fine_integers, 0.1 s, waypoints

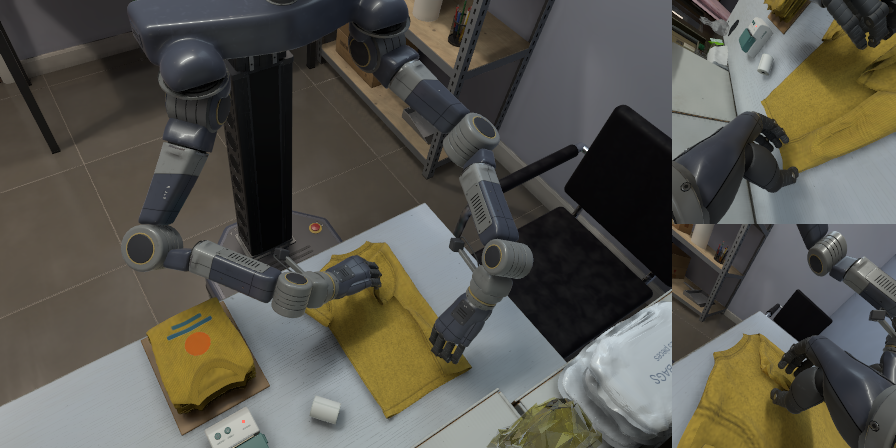R 429 -30 51, -3 37 -93, -7 92 37, 32, tips 15 23 125, 21 71 125, 4 70 125, -12 71 122, -28 73 109. L 649 62 68, 13 18 -97, -6 98 17, 39, tips 15 -20 124, 21 -74 125, 4 -74 125, -13 -74 122, -28 -77 109. Base. Camera 875 -441 1070, -48 36 -80, 52 85 7
42920,-3021,5084,1165,-30663,-5955,3199,1485,2346,12462,2127,7056,12523,400,7032,12532,-1237,7087,12165,-2774,7296,10948,64931,6215,6800,-785,29887,2684,3900,1500,-1992,12412,2094,-7379,12502,400,-7406,12503,-1287,-7424,12164,-2780,-7676,10936,0,0,0

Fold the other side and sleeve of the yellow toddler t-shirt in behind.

42916,-4223,7864,523,-31083,-4168,3768,1490,2054,12464,2128,7329,12524,401,7331,12531,-1236,7363,12171,-2773,7582,10948,64938,6240,6770,-779,29901,2754,3915,1492,-2032,12413,2109,-7348,12499,404,-7353,12500,-1283,-7392,12161,-2773,-7604,10934,3,8,3
